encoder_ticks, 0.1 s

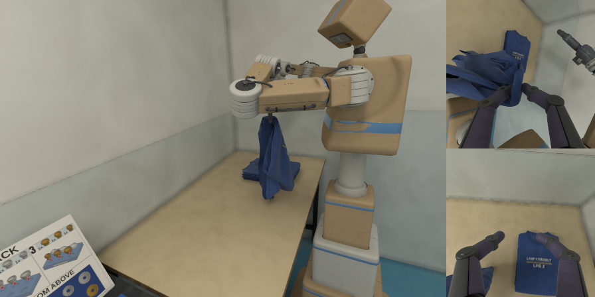R joints 98 34 -84 103 -80 -28 -118, 542 -219 441, 64 4 -77, 6 -100 0, 54, tips 0 -36 146, 0 35 147. L joints 86 35 -60 131 -72 -3 -65, 344 37 482, 22 -67 -70, 22 -67 71, 2, tips 0 8 146, 0 -11 147. Torso joints 685. Base. Camera -9 1033 692, 50 -80 -31, -86 -50 -9
3163,2431,1088,3216,1133,1732,706,54,0,-36,146,0,35,147,3031,2443,1360,3536,1234,2009,1309,2,0,8,146,0,-11,147,685,0,0,2048

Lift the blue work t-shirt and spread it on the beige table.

3162,2431,1088,3215,1132,1732,706,54,0,-35,146,0,35,147,3031,2443,1360,3536,1235,2010,1309,0,0,-18,132,0,25,125,685,-6,55,2053
